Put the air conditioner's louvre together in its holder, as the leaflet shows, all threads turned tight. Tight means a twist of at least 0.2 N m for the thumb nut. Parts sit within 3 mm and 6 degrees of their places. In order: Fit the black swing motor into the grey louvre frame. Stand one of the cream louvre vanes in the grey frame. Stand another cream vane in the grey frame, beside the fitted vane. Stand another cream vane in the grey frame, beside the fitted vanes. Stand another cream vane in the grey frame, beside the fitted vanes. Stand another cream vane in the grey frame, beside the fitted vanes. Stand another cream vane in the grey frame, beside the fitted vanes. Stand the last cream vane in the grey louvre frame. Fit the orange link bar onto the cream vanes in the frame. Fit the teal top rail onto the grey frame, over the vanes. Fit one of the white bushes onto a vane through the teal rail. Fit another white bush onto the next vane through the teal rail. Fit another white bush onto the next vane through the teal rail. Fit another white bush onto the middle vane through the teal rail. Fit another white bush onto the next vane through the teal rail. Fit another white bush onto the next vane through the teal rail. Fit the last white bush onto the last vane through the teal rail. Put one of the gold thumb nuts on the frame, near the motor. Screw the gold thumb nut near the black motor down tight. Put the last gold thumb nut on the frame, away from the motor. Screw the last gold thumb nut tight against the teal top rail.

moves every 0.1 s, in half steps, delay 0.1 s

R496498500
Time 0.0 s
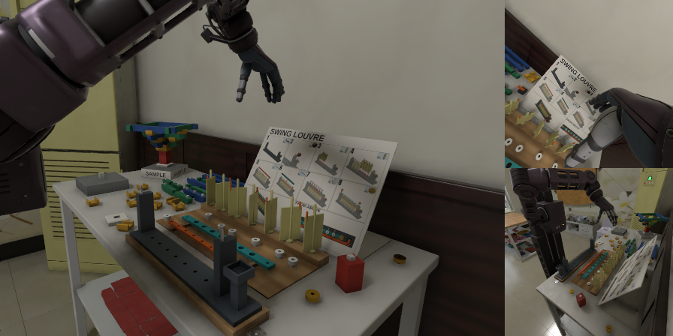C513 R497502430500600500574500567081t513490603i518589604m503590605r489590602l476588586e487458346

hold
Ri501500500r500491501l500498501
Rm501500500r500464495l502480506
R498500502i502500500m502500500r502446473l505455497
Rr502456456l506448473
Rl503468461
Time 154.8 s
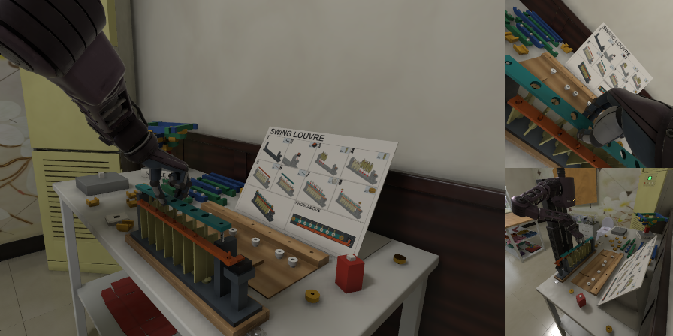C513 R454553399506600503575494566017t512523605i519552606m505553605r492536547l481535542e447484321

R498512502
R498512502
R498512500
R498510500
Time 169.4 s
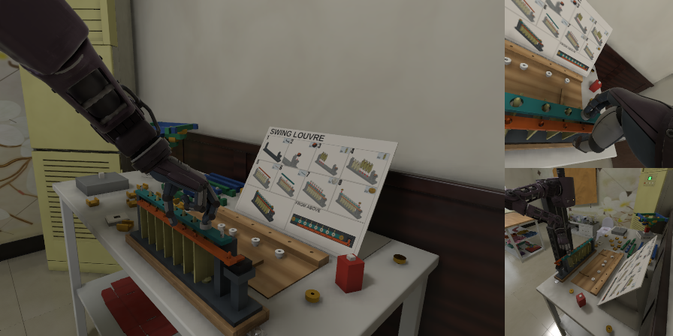C513 R469553374503600501598496522041t513512604i519566605m505565604r492534555l482533550e441476310

R496506500m501505503
R498496502i501501501
R502486506
R519480519498506504500m500504501
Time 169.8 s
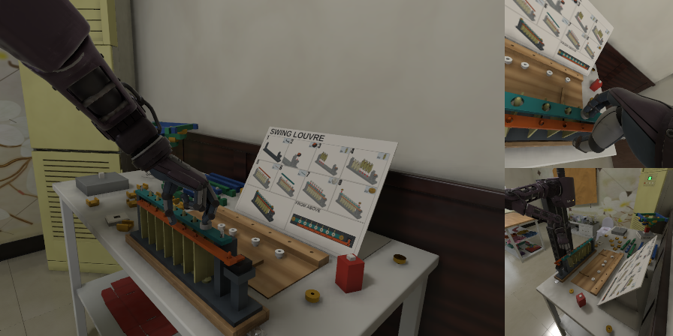C513 R468552374501600501598499522043t513512604i520567606m506567606r492534555l482533550e441475309

R540480534500516502500m500500499
R569498554500526500500i499499499m500498498
R590518569500532500500m500497499
R600542578500534500500e548554605
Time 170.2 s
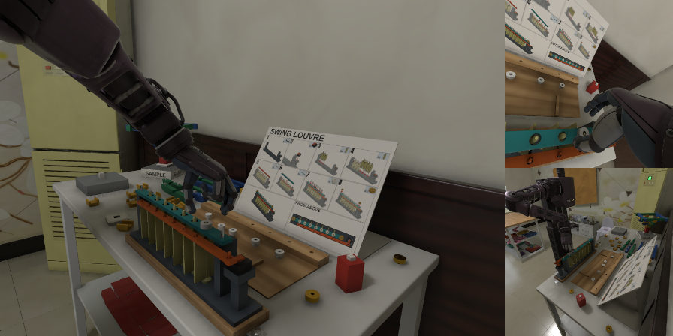C513 R478551381500600500600500510043t513512604i520567605m506568606r492534555l482533550e444478315

R598558578500534500500e541556617
R594568574498532498500e531558624
R590574571498532498500e518560631
R584574567500530498500
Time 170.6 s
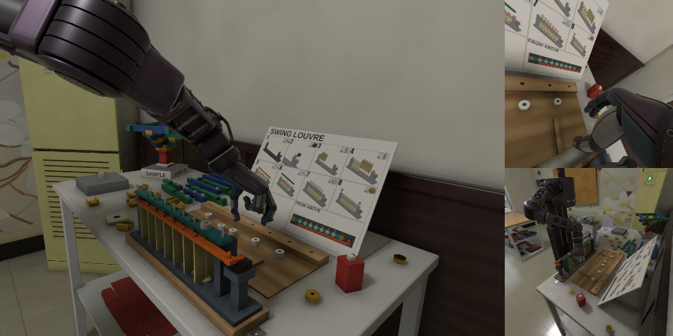C513 R497562396499600500599501487042t513512604i520566605m506567606r492534555l482533550e452489337

R577568561500528498500
R554554543500520496500
R531538524500512496500
R514522509
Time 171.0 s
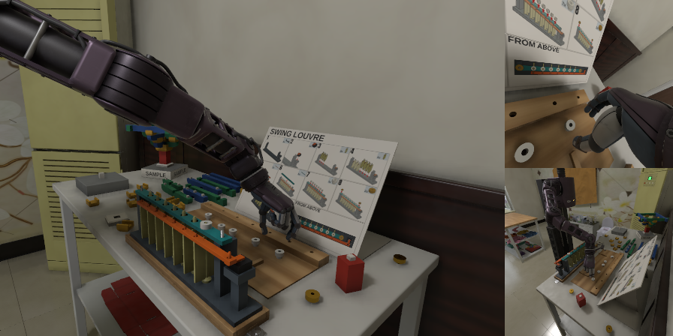C513 R511575406499600500596501471042t513512604i520566605m506567606r492534555l482533550e452499362

R504512500500502498500
R498506500
hold
hold
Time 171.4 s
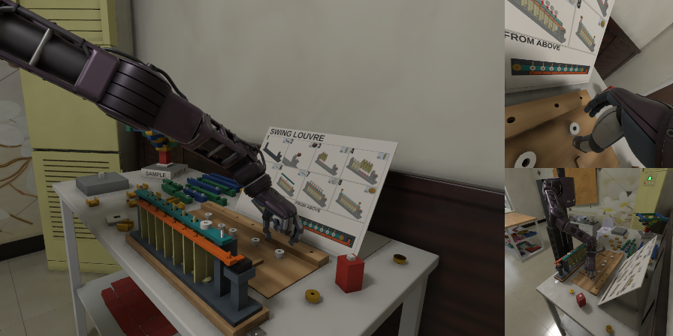C513 R512577407500600500595501469042t513512604i520566605m506567606r492534555l482533550e450502367

R498500500
hold
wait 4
R496498498
hold
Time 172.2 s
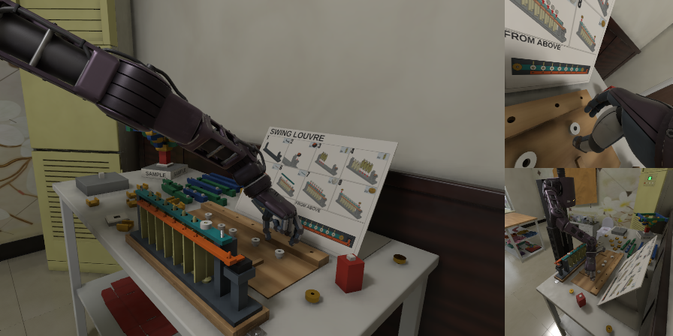C513 R512578407500600500595500470042t513512604i520566605m506567606r492534555l482533550e450502368

hold
hold
R498510502t500505500i500495500m500494500
R498524502498500500500
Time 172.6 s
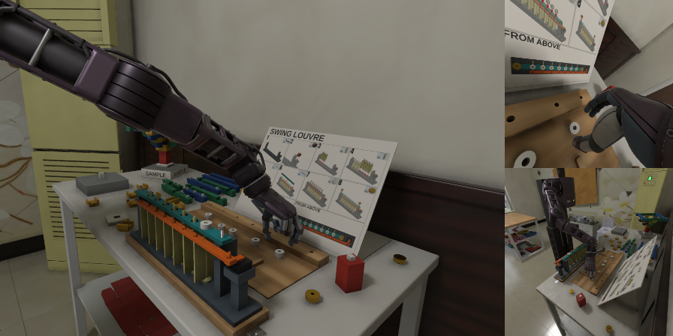C513 R512578407500600500595500470042t513512604i520566605m506566606r492534555l482533550e450502367

R496536502m500494499
R498536500t500504500i500496500m500494500
R498526500t500504500i500496500m500495500
R498514500t500504500i500496500m500495500
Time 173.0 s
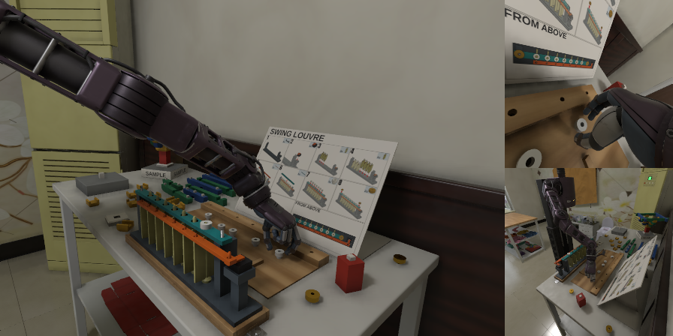C513 R512585407499600499595500470029t513517605i520560605m506558605r492534555l482533550e447505372

R498504500t500504500i500496500m500494500
Rt500504500i500496500m500495500
Rt500505500i500496500m500495500
Rt500505500i500496500m500494500
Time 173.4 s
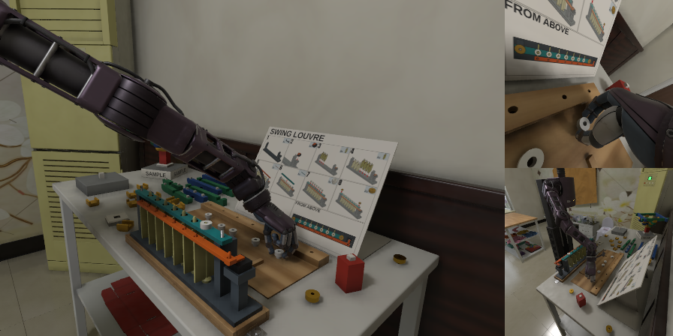C513 R512586407500600499595500470019t513522605i520555605m506552606r492534555l482533550e446507375

Rt499500500i500496501m500499500
Ri500496500
R498494500t500503499i500500499m499498499
R496486500t501510498i500499499m499495498
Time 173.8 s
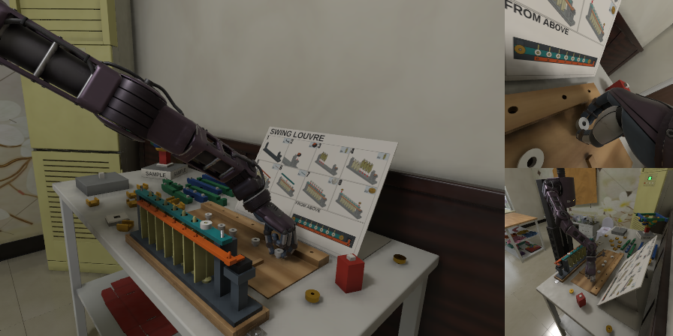C513 R512586407500600499595500470016t512522605i520551606m506550606r492534555l482533550e446507375

R488470495500496500500t502515496i499497498m499492497r500500497l500500498
R475452488500488500500t501515496i499494498l501500498
R455434475500480500500i499492498m500493497e533450388
R438422464500472500500i499490497m500497498r500500498l501501498e527440375
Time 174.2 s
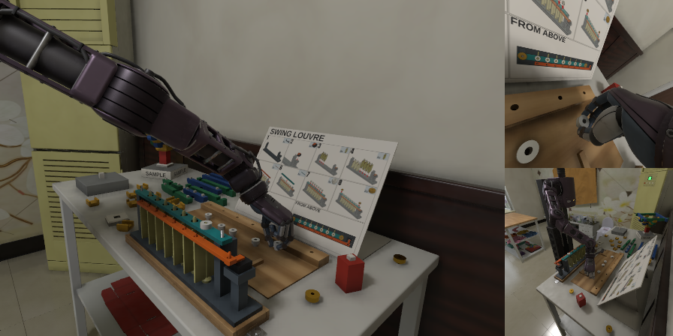C513 R509579405500600499597500474010t513527604i520554605m504545604r492534553l482533548e449504366

R420420455500466500500t500511497m500498499r500500498
R409420451500458502500i498490497r500500498l500500498
R397424446500454502500
R391430442500450502500t501511496r500500498l500500498
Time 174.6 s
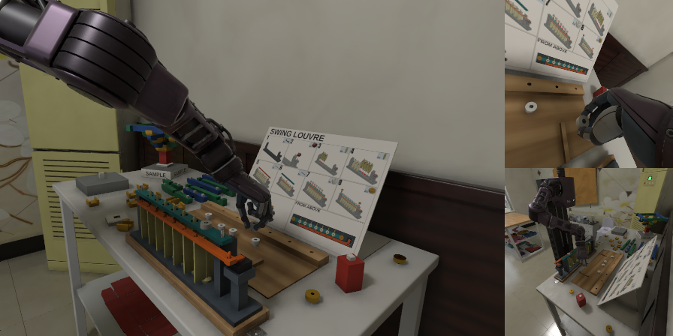C513 R494564397501600500600499498010t513527604i521553605m504545604r492534551l482534546e453492341

R393438442500452502500
R399444444500454502500
R416456455500462502500r500501498l500501499
R442472471500472502500
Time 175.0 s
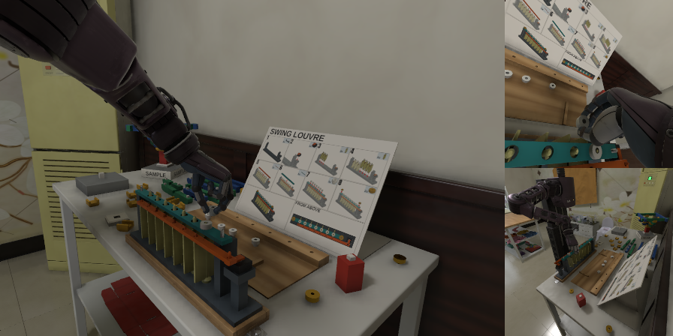C513 R475552385501600500596499529009t513527604i520553605m504545604r492534549l482534544e447481319

R467488486500484502500
R484500495
R494504500
Rm501498500r499501499l500501499
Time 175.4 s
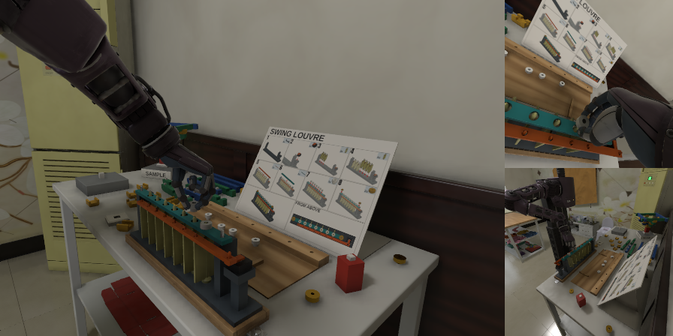C513 R469549382500600500592500538009t513527604i520553605m504545604r492535548l482535544e443476312

R500502500
hold
hold
R498500502
hold
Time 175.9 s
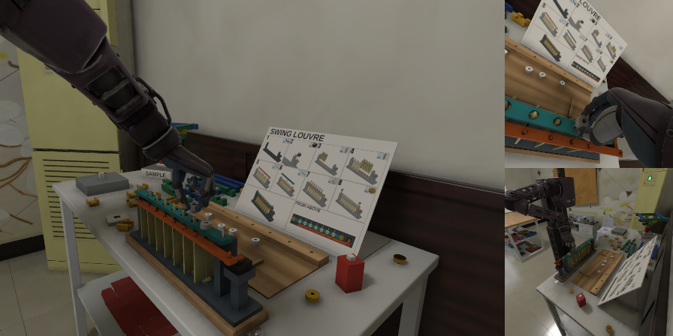C513 R469550382500600500592500538010t513527604i520553605m505545605r491536547l482536543e443476312

hold
hold
Rt501511497i498489496r500501500
hold
R500500504
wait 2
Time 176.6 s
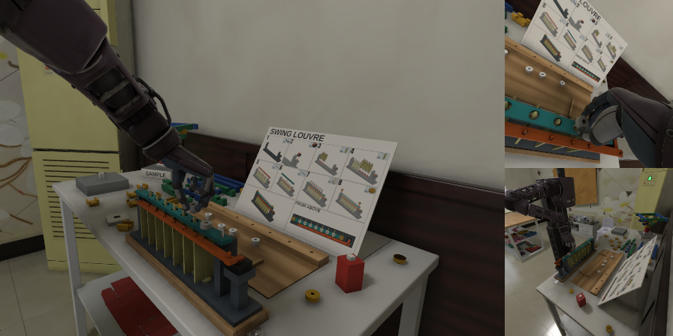C513 R469550382500600500592500538010t513527604i520553605m505545605r491536547l482536543e443476312

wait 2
R498500498
R500500492
R500502492
R500504496
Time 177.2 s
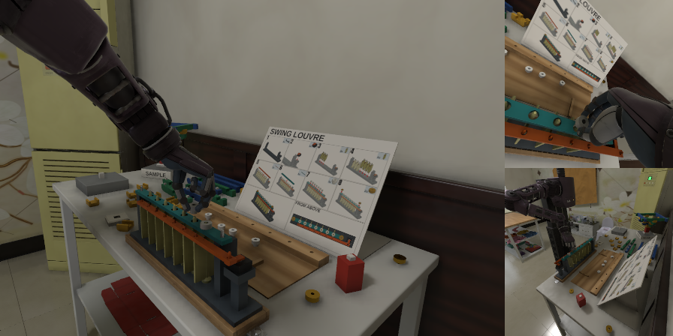C513 R469550382500600500592500538010t513527604i520553605m505545605r491536547l482536543e442476312

R500508500
R500510502
R500510502
R498510500
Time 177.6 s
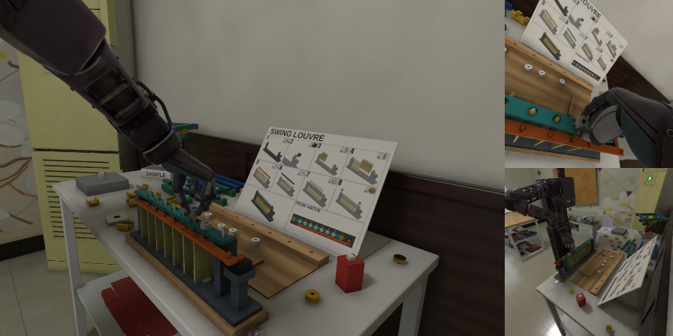C513 R469552381500600500592500538010t513527604i520553605m505545605r491536547l482536543e442477312

R498512500
R498512502
R498510502
R498510502
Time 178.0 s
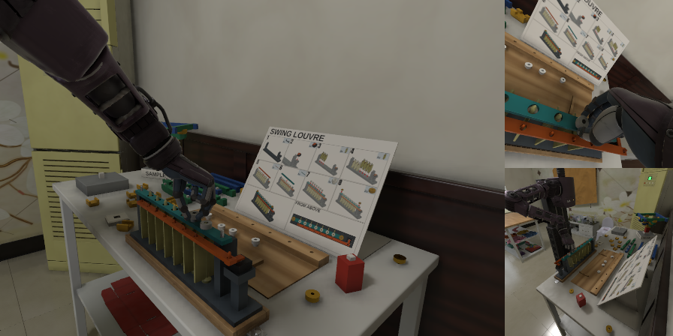C513 R469554381500600500592500538010t513527604i520553605m505545605r491536547l482536543e443478313

R498510502
R498500502
Rt503512497m500500499
hold
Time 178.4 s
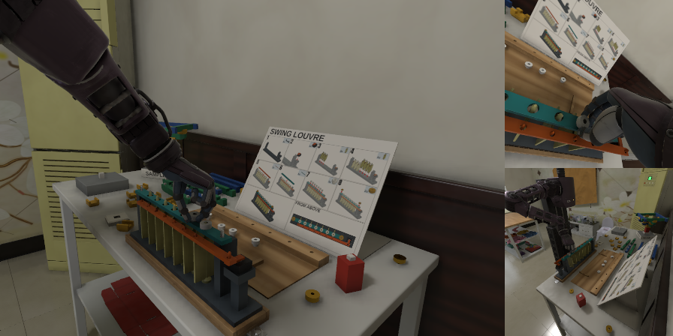C513 R469555381500600500592500538009t513527604i520552605m505545605r491536547l482536543e443478313

hold
hold
hold
Rt502510497i498491498m500500501
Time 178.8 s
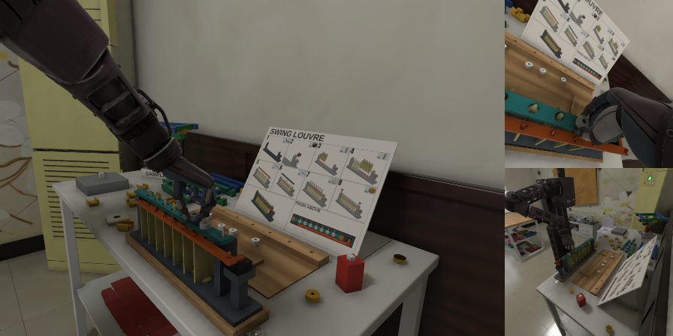C513 R469555381500600500592500538010t514527605i520553605m505545604r491536547l482536543e443478313

Rt501504499i499496499m500500501
Rt500499500i500501500m500501500
Rt500497500i500502499m500503499
Rt500495500i500504500m500505500
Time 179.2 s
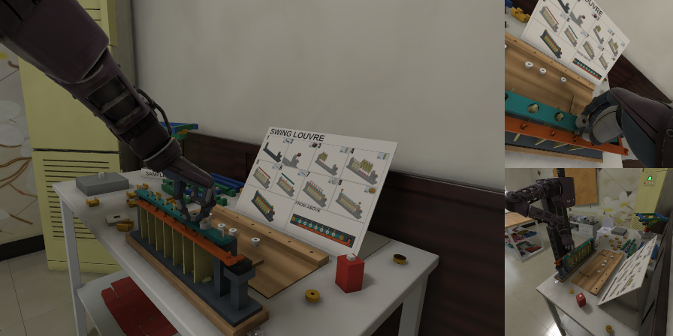C513 R469555381500600500592500538011t514526605i520554605m505545605r491536547l482536543e443478313

Rt499486500i500514500m500520501r500499503l500498502
R498500502t499488500i500514500m500520501l500499502
Ri500508500m500514501r500498506l500499504
Rm500505500r500500503
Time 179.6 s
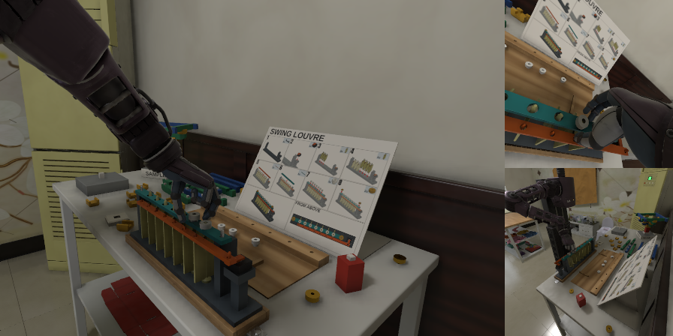C513 R469555381500600500592500538036t513515605i521566605m505562605r491535549l481534544e443478313

Rr500501503l501498503
Rr500500502l501499503
Rr500500502
R500498502
R500492502r500499501l500500501
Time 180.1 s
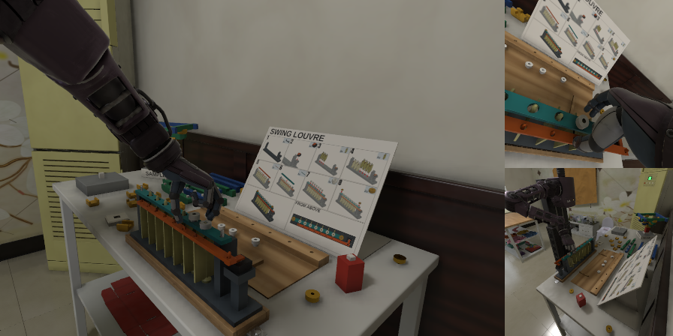C513 R469555381500600500592500538043t513512605i520567605m505567605r491535554l482533549e443478313

R498486502r500499501
R498480500
R496480500
R488484499
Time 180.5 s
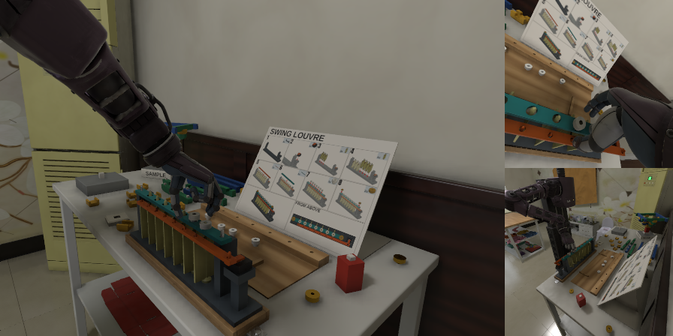C513 R469552381500600500592500538043t513512605i520567605m505567605r491534555l482533550e442477312

R474490496
R466496496
R466500494
R478506499
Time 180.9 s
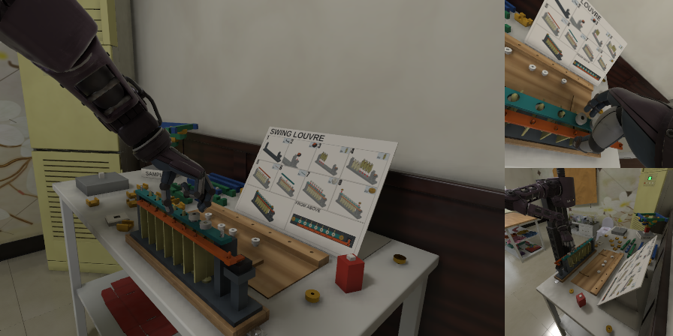C513 R465550380500600500592500538043t513512605i520567605m505567605r491534555l482533550e442476311

R490512499
R496518502
R498520502
R498524500i499500500
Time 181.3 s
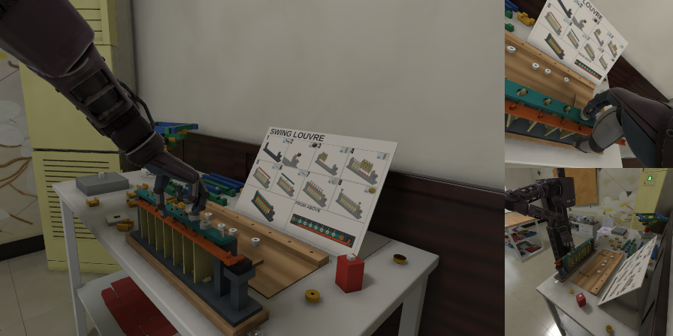C513 R463552380501600500592499538043t513512605i520567605m505567604r491534555l482533550e441476311

R498530500i499499500m500500501
R498528500
Rm500502502
hold
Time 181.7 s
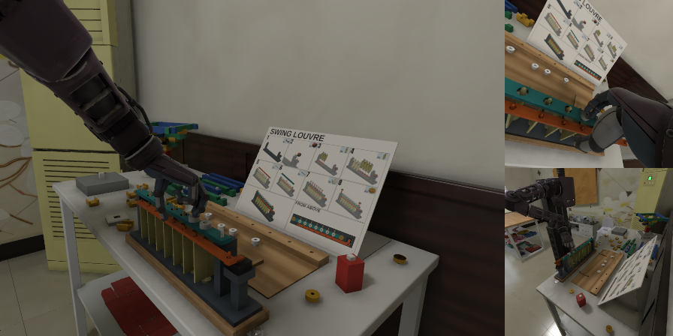C513 R463553380503600502592497538041t513512605i520566604m505565604r491534555l482533550e442477311

Rm501503502
Ri500501502
R498526498m501504503
R498530498
R498532498m501504502
hold
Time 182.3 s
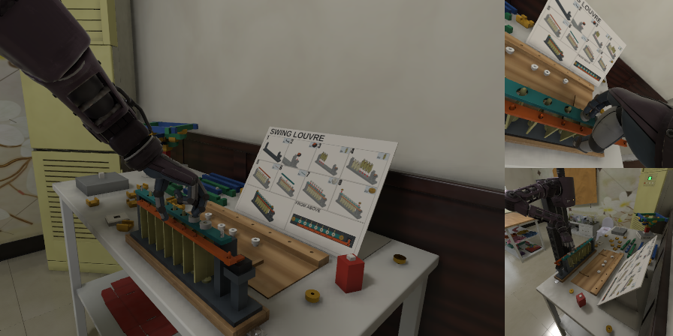C513 R463553380504600502592496538041t513512605i520565605m505565605r491534555l482533550e442477311

R498534498i501502501m501505502
Ri501503501
R498534498493500510500
hold
R498532500
R498522500i500503501m500506503
R498508500
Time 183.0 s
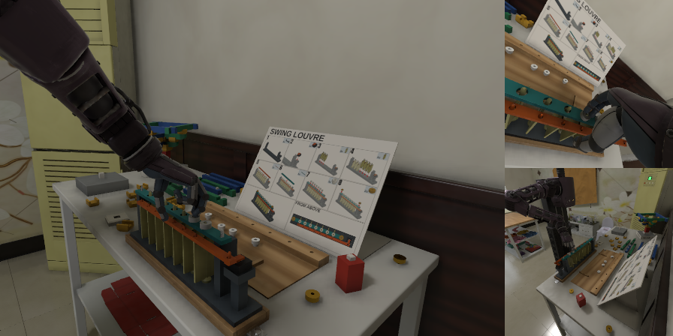C513 R463553380504600502592495538042t513512605i520566605m506566605r491534555l482533550e442478311

R498498500i500503500
R500488502m500505502
R513482517498506504500i500500499m500505501
R528480536498512502500i500499500m500500499
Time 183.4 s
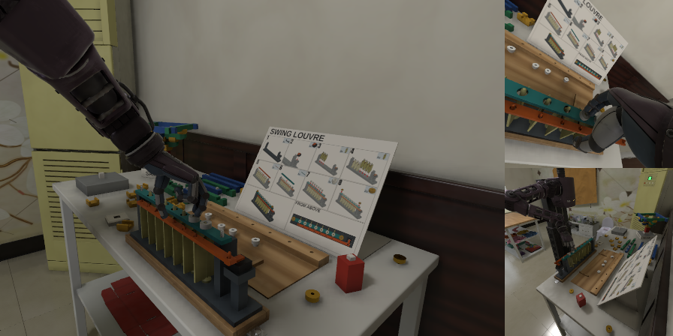C513 R463552380501600500593499538045t513512605i520569606m506571608r491534555l482533550e441477311

R550494563500522502500i500498500m500496498
R569514586500530500500
R581538595500534500500e546558611
R581556595500534500500e537558620
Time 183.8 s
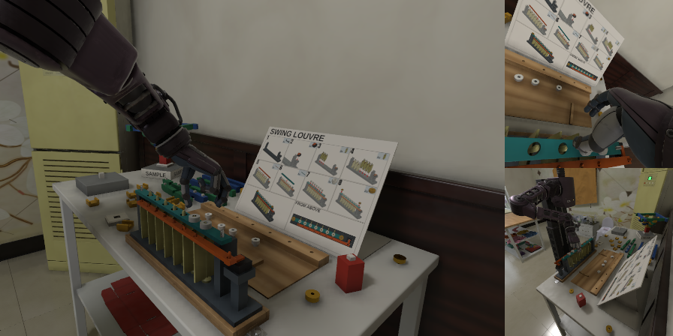C513 R474552393500600500597500523043t513512605i520567606m506568606r491534555l482533550e447483321

R577566591500532498500e525558624
R573574588500532498500
R569574582500530498500
R566572578500528498500
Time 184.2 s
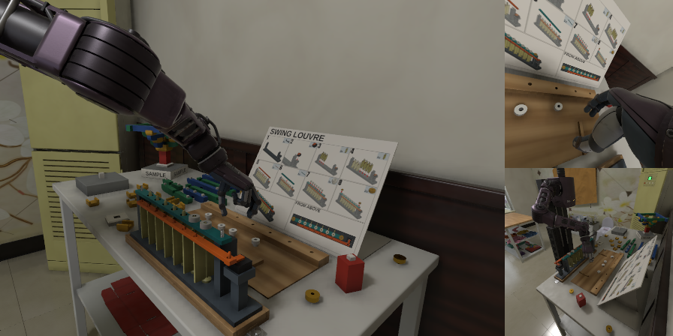C513 R489565410499600500600501501043t513512605i520567606m506567606r491534555l482533550e453494345

R549558557500522496500
R528542536500514496500
R511526513
R504516502
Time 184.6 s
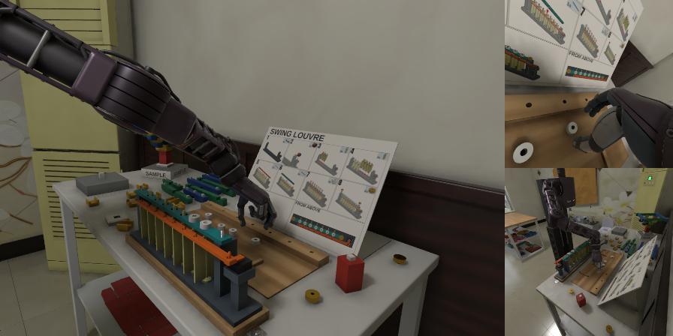C513 R498576421499600500599501487043t513512605i520567606m506567606r491534555l482533550e450503366

R500508500
hold
hold
hold
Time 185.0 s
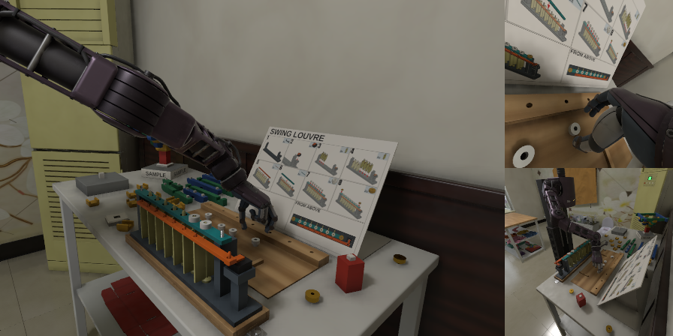C513 R499577421500600500599500487043t513512605i520567606m506567606r491534555l482533550e449504368

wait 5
R498498498
hold
hold
hold
R496514500t500505500i500495500m500494500
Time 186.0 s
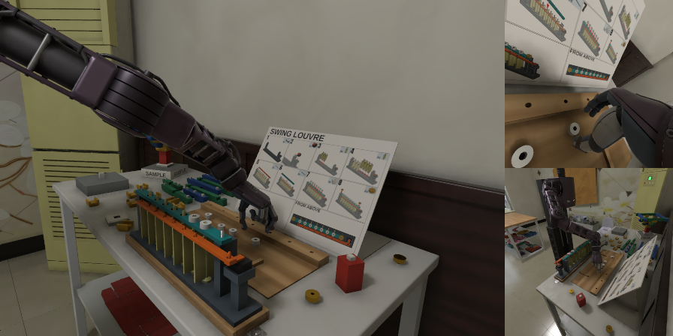C513 R499577421500600500599500487043t513512605i520567606m506567606r491534555l482533550e449504368

R496528498
R498538500i500494500m500494500
R498536500t500504500i500494500m500494500
R498528500500500500500t500504500i500494500m500494500
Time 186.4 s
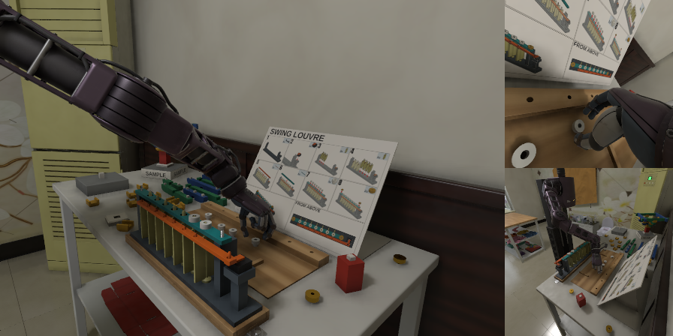C513 R499583421500600500599500488032t513516605i520561606m506561606r491534555l482533550e447506369

R498516500t500504500i500494500m500494500
Rt500505500i500494500m500494500
Rt500505500i500494500m500494500
Rt500505500i500494500m500494500
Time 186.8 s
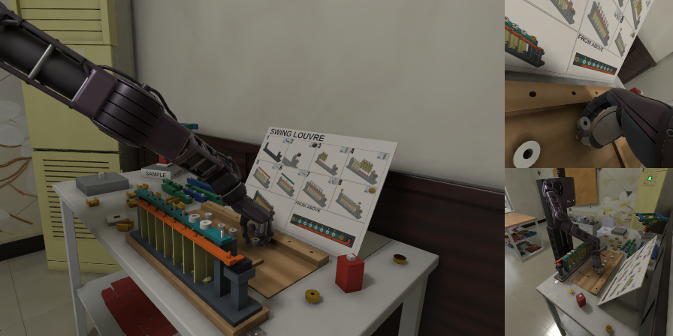C513 R499586420500600500599500487020t513521605i520553606m506553606r491534555l482533550e446509372

Rt500505500i500493500m500494500
Rt500502499i500497499m500498499
Rt501507498i499496498m499497498
R498494500t501513496i498495497m499496497r500500498l500500498
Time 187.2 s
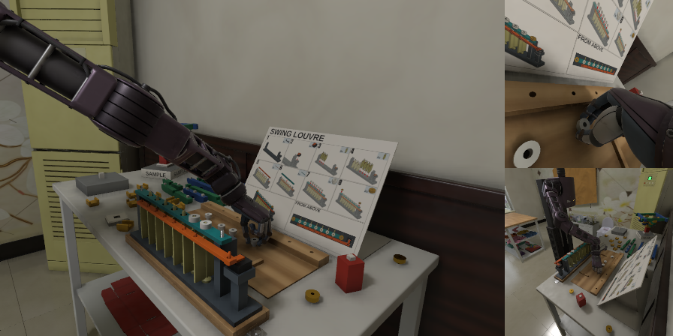C513 R499586420500600500599500487015t512522605i521550606m506549606r491534555l482533550e446509372

R496486500t502517495i498493497m499494497l501500498
R488470491500494500500t501515496r500500498e518478467
R475456481500484500500m500495498r500500498l501501498
R454438461500468500500r500500498
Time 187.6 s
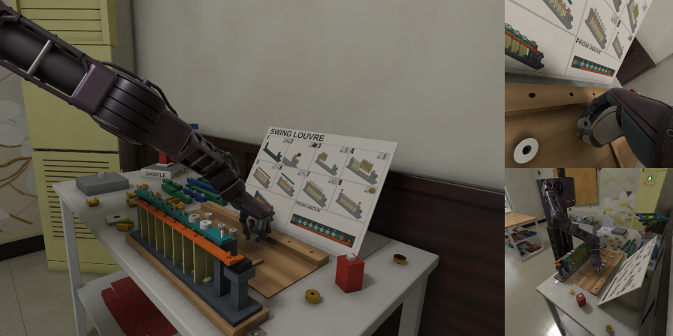C513 R498583420500600500599500490013t513524604i520550605m505549605r492534553l482533548e447507369

R433424444500456500500r500500498l500500498
R422416433500448502500
R416414431500446502500i499492497r500500498l500500498
R416414433500444502500
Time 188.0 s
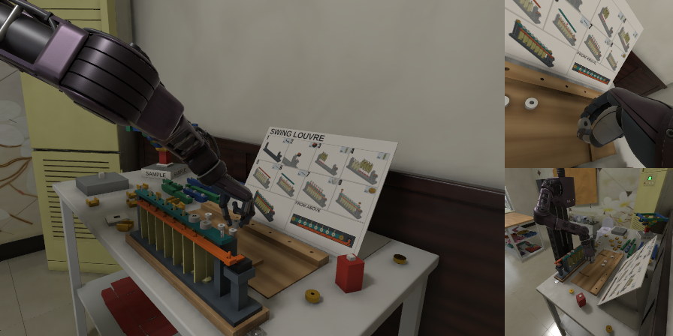C513 R485568409500600500598500519013t512524604i520550605m505549605r492534551l482533546e452497346

R416416433500444502500
R418422433500444502500i498492498r500501498l500501498
R424434437500448502500
R441462452500460502500
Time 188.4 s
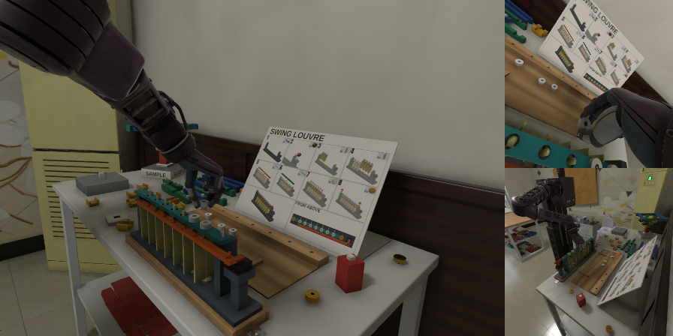C513 R469552395500600500584500554013t512524604i520550606m505549605r492535549l482534544e448484322

R460488468500472502500
R479504485498484502500r500501499l500501500
R490506495
R498504502500498500500
